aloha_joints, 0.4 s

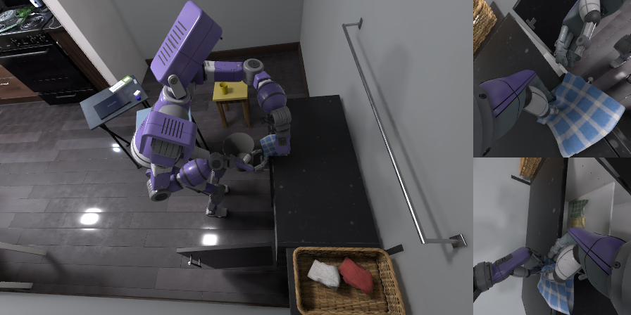R joints -3 13 -22 135 -37 -33 158, 406 -85 843, 80 60 6, 52 -63 -58, 28, tips 15 25 124, 21 68 126, 4 69 126, -12 69 122. L joints 107 14 -88 87 -105 75 158, 500 -33 818, 13 43 -89, 2 90 44, 0, tips 14 -38 125, 17 -52 126, 3 -47 126, -12 -47 122. Torso joints 369. Base. Camera 439 -645 1750, -15 52 -84, 99 4 -15
[1.870, 0.251, -1.544, 1.514, -1.828, 1.306, 2.752, 0.00, 0.014, -0.038, 0.125, 0.017, -0.052, 0.126, 0.003, -0.047, 0.126, -0.012, -0.047, 0.122, -0.046, 0.221, -0.385, 2.359, -0.641, -0.575, 2.750, 0.30, 0.015, 0.025, 0.124, 0.021, 0.068, 0.126, 0.004, 0.069, 0.126, -0.012, 0.069, 0.122, 0.369, 0.000, 0.000, 0.000]

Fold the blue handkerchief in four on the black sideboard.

[1.869, 0.246, -1.539, 1.476, -1.812, 1.297, 2.675, 0.00, 0.017, -0.063, 0.115, 0.019, -0.036, 0.120, 0.004, -0.041, 0.122, -0.012, -0.047, 0.122, -0.045, 0.221, -0.386, 2.360, -0.640, -0.577, 2.749, 0.29, 0.015, 0.024, 0.124, 0.020, 0.069, 0.125, 0.004, 0.069, 0.126, -0.012, 0.069, 0.122, 0.369, 0.000, 0.000, 0.000]
